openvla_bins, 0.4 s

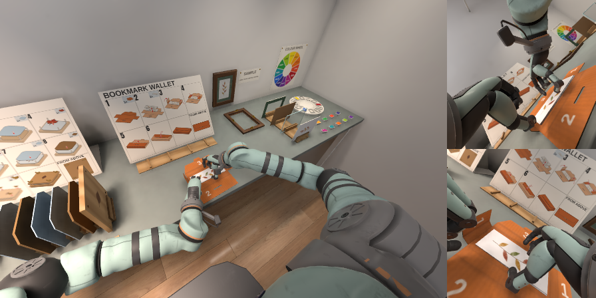R -64 100 684, -30 77 56, -57 -62 54, 35, tips 13 7 94, 13 72 94, 5 37 59. L -101 124 606, -13 0 99, 4 100 1, 2, tips 13 -14 103, 16 -27 66, 5 -30 61. Base. Camera 578, 6 -69 -72

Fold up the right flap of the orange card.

140 107 117 137 109 111 110 128 128 128 128 128 128 128 128 130 128 128 128 128 128 128 7 128 128 128 128 128 128 128 128 128 128 128 128
